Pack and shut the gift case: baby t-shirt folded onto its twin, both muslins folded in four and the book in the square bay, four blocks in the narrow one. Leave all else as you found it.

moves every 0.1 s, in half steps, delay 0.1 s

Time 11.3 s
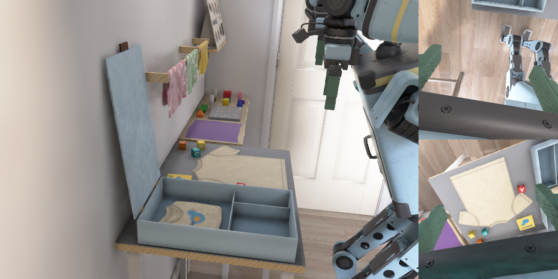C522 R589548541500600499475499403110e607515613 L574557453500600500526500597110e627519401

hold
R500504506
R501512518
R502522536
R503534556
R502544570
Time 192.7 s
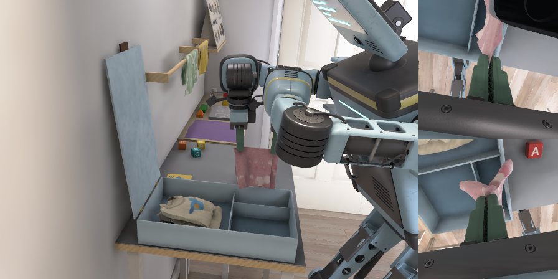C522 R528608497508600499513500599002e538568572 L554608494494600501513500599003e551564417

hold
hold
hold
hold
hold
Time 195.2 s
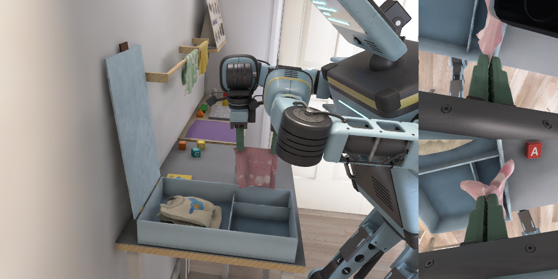C522 R528608498508600499513500599002e538568573 L554608494494600501513500599003e551564418

R502506502 L502506502
R506512504 L506512504
R510522506 L512522506
R514530508 L516530508
R518536510500502500500 L518536510500502500500
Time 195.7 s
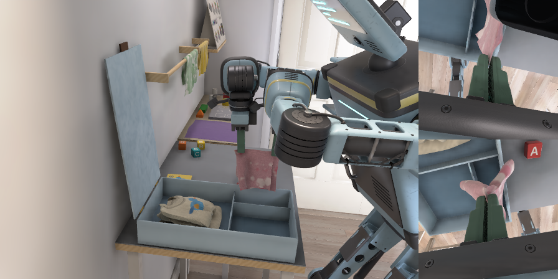C522 R530611499508600499513500599002e538570574 L556611495494600501513500599003e551567419

R518538510 L518538510
R514538506 L516538508
R512540502 L512538504
R510540498 L510540498
R508540494 L508540492
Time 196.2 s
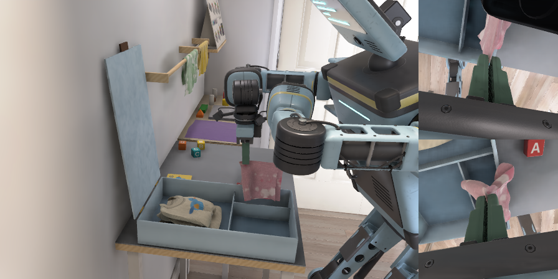C522 R534622500508600499514500599002e539576577 L560622497494600501514500599003e551573420

R506536488 L504536486
R502532480500500502500 L502532480
R497524470 L499524472
R497520466 L497520466
R495518462 L495518462
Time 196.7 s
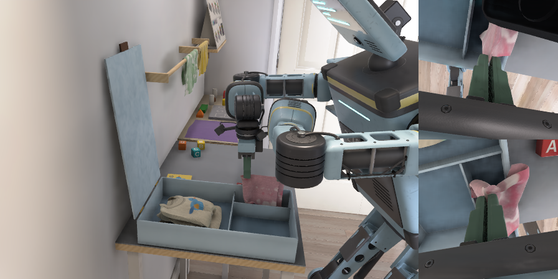C522 R535631495507600499514500599002e538581571 L560631491494600501514500599003e551577414

R493516460 L493518460
R493516460 L495516460
R495516460 L495516460
R495516462502500500500 L495516460502500500500
R495516462 L495516460504500500500
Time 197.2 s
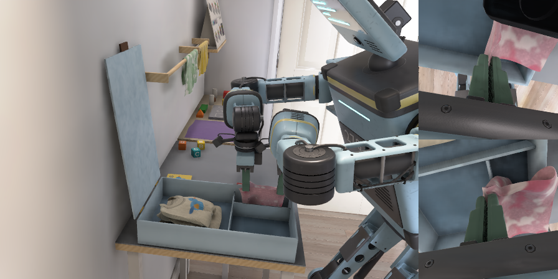C522 R533635484507600500514499599002e536583560 L559635481494600501514500599003e554580402

R495516460504500500500 L493516462504500500500
R495516460504500500500 L493516462504500500500
R493514462504500500500 L495516462
R495514466 L495516464502500500500
R497510476502500500500 L495510474502500500500
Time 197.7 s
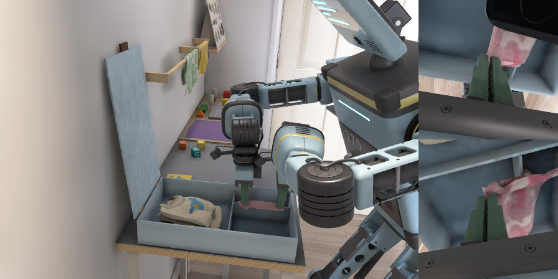C522 R532640474508600503514496599002e536585547 L557640470494600505514496599003e559582389

R498506484 L498506484502500500500
hold
hold
R500500500 L500500500
hold
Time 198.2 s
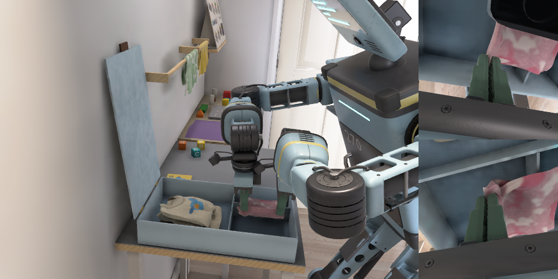C522 R531641471508600504514495599002e536585545 L557641467494600506514495599003e561583387

hold
R498502496 L500502496
R498504492502500500500 L498502492502500500500
R498506484 L498506484
R497506476504500500500 L497508476504500498500
R495508472504500500500 L497510472
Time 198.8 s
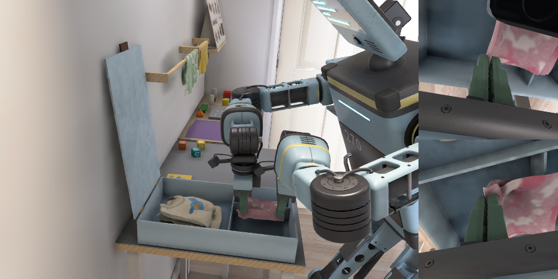C522 R531642467508600506514493599002e536586540 L556642464494600508514493599003e563583382

R495508472504500500500 L495510470504500500500
R495510472 L495510472
R495510472504500500500 L497510472504502500500
R495512474504500500500 L497512474
R497516476504500500500 L497514476504500500500
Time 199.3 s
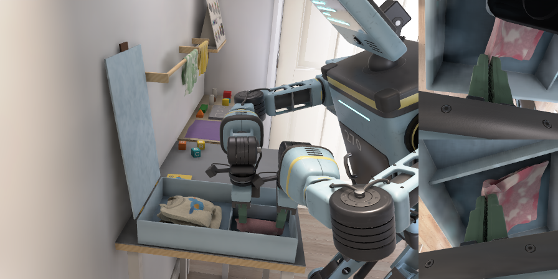C522 R529645460509599509514490598002e538586532 L555645457494599511515490598003e568584375

R498520480504500500500 L498520480504500498500
R498522482504500500500 L498524482504500498500
R498524486 L498524486
R498526492502500500500 L498526490502500500500
R500528498 L500528498
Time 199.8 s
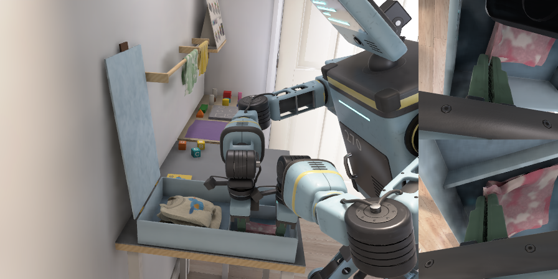C522 R529651455509599513514486598002e541589523 L554651452495599515514486598003e574588369

R500526500 L502526500
R500520502 L500520502
R500512502 L500514502
R500506500
hold
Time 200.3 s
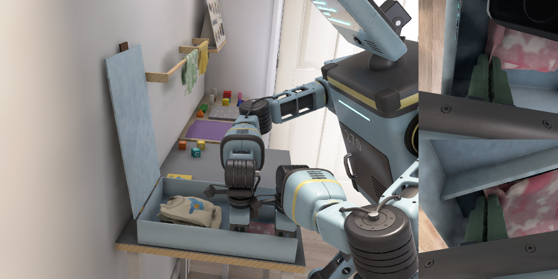C522 R529656455509599513514486598002e542591522 L554656452495599515515486598003e574590370

hold
hold
R500498502498500500510 L500500502498500500506
R500496504496500500516 L500496502496500500515
R498494506496500502500 L500494504496498500500e490490508
R500494504496500502500 L500494504496498502500
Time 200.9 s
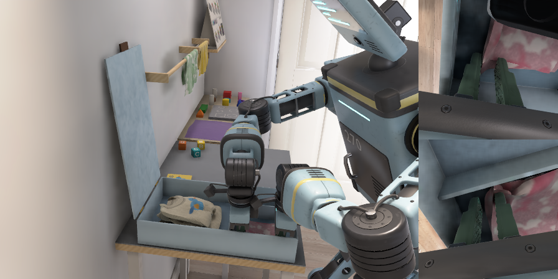C522 R529656456509599511514488598018e541591524 L554655452495599513514488598018e574590370

hold
hold
hold
R498490500498500498500 L502490498
R498476500496500500503 L502474498498500498503
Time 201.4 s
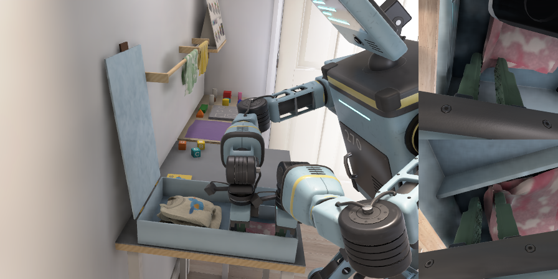C522 R529654456509599509514490598018e541590526 L555654452494599511514489598018e572588371

R498454500494500500500 L500454500494500498500
R498438500494498500503 L500438502492500500506
R496432504494500500500 L500430504494502500500
R498432510494500500500 L498432504494500500500
R498440516494492502500 L494440504496492498500
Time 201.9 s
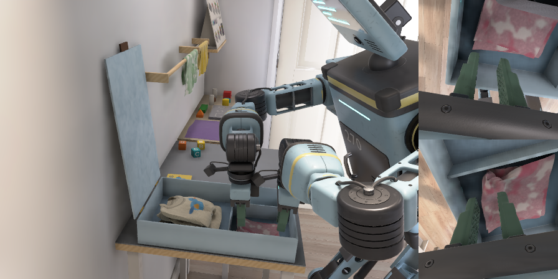C522 R528638457508600503514496599024e538583531 L555638453494600506514495599024e569579373

R499452524496484504505 L488450504498484494505
R497466530496476508500 L482464500500476492500
R495474534496470508500 L480476496500470490500e494482506
R495478536496468508500 L476480497502468490500
R495480536496466510505e493480544 L476480497502468490505
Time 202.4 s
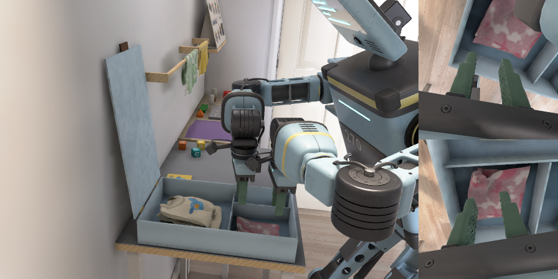C522 R527628466500600500490500600029e535578542 L550628453501600505490495599029e567574375

R495482536496466510500 L476480497500468490500
R497482538496468508500 L476480497500468490500
R497480538496468508500 L476482495502468490500
R503480540494462512504 L466482487504462488504
R507480540488456516500 L460482479508454482500
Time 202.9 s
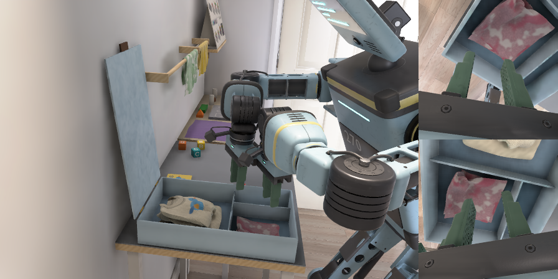C522 R525623474497600500468499595038e534574550 L546623454503600503470499595038e565572378

R500500498500500500503 L500500500500500500500
R502506494498506502500 L504506496502504498500
R494502496
hold
hold
